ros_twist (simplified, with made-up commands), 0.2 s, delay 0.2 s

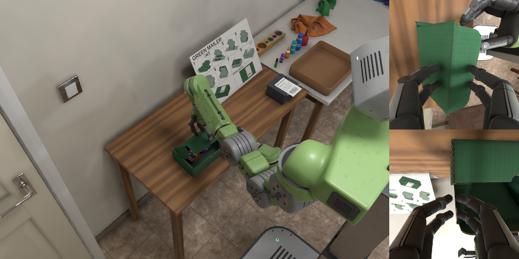R 524 -84 892, 97 -1 -23, 1 100 -1, 5, tips 18 -10 146, 18 12 146, -18 13 147, -18 -10 146. L 562 17 947, -21 1 -98, -98 2 21, 54, tips 19 35 146, 18 -35 147, -18 -35 147, -18 35 146. Base. Camera -48 728 2182, 42 -45 -79, -72 -69 0

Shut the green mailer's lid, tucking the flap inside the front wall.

right_twist: {linear: {x: 0.002, y: -0.046, z: -0.015}, angular: {x: 0.11, y: 0.68, z: -0.04}}
right_gripper: {position: 0.026}
right_thumb: {thumb_x: 0.000, thumb_y: 0.000, thumb_z: 0.000}
right_index: {index_x: 0.000, index_y: 0.000, index_z: 0.000}
right_middle: {middle_x: 0.000, middle_y: 0.000, middle_z: 0.000}
right_ring: {ring_x: 0.000, ring_y: 0.000, ring_z: 0.000}
left_twist: {linear: {x: 0.002, y: -0.001, z: -0.001}, angular: {x: 0.00, y: 0.00, z: 0.00}}
left_gripper: {position: 0.054}
left_thumb: {thumb_x: 0.000, thumb_y: 0.000, thumb_z: 0.000}
left_index: {index_x: 0.000, index_y: 0.000, index_z: 0.000}
left_middle: {middle_x: 0.000, middle_y: 0.000, middle_z: 0.000}
left_ring: {ring_x: 0.000, ring_y: 0.000, ring_z: 0.000}
cmd_vel: {linear: {x: 0.000, y: 0.000}, angular: {z: 0.00}}
